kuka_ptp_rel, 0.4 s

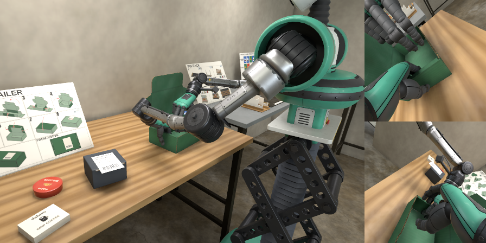R joints 49 18 -60 84 -104 61 137, 442 90 902, 0 14 -99, 1 99 14, 49, tips 15 15 124, 23 79 125, 6 79 126, -10 40 66, -21 39 60. L joints 37 26 -32 65 77 -79 -82, 498 161 812, 0 -5 -100, 1 100 -5, 7, tips 16 -50 123, 21 -71 125, 4 -72 124, -13 -71 122, -28 -72 109. Torso joints 332. Base. Camera -142 920 1308, 54 -76 -36, -80 -60 6

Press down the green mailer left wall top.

R: PTP_REL {A1 -0.69, A2 -3.79, A3 -1.48, A4 -5.14, A5 -1.21, A6 -2.51, A7 -1.85}
R: GRIP(49.9)
L: PTP_REL {A1 -0.01, A2 -0.01, A3 -0.03, A4 0.08, A5 -0.04, A6 0.01, A7 0.08}
L: GRIP(0.0)
